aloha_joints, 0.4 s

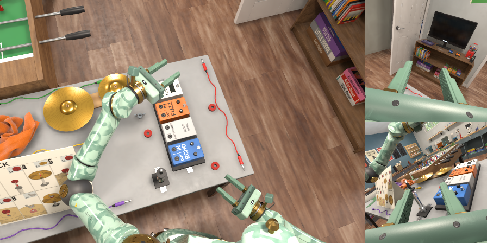R joints 18 43 -65 128 -70 -11 -64, 334 15 173, 48 87 6, 86 -46 -24, 50. L joints 44 50 -17 102 -107 44 -31, 623 271 375, 79 -61 -10, -61 -79 3, 50. Torso joints 336. Base. Camera 117 215 1204, 38 -2 -93, 17 -98 8
[0.767, 0.870, -0.300, 1.775, -1.860, 0.763, -0.535, 0.46, 0.315, 0.745, -1.129, 2.235, -1.213, -0.188, -1.122, 0.45, 0.336, 0.000, 0.000, 0.000]

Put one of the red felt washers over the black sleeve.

[0.386, 0.782, -0.188, 1.834, -1.983, 0.447, -0.470, 0.46, 0.461, 0.853, -1.296, 2.319, -0.500, -0.735, -1.476, 0.45, 0.336, 0.000, 0.000, 0.000]
